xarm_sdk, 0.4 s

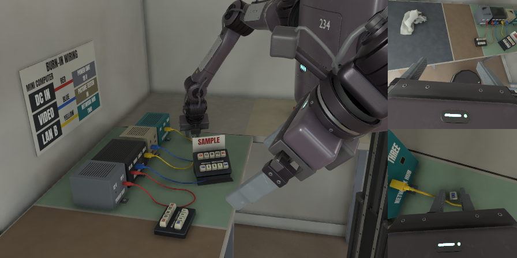R 275 -718 26, -2 -59 -80, -100 3 0, 32. L 362 327 450, 44 -52 -73, -63 -76 15, 110. Base. Camera 506 729 687, -15 -90 -40, -98 18 -3
right.set_servo_cartesian([274.8, -717.7, 26.1, -179.9, -36.5, -91.9])
right.set_gripper_position(244)
left.set_servo_cartesian([362.1, 326.5, 450.2, 168.1, -41.5, -31.5])
left.set_gripper_position(850)
base.move(0.0, 0.0, 0.0)

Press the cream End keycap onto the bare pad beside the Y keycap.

right.set_servo_cartesian([274.5, -717.3, 20.7, -179.8, -36.5, -91.9])
base.move(0.1, 0.1, 0.0)
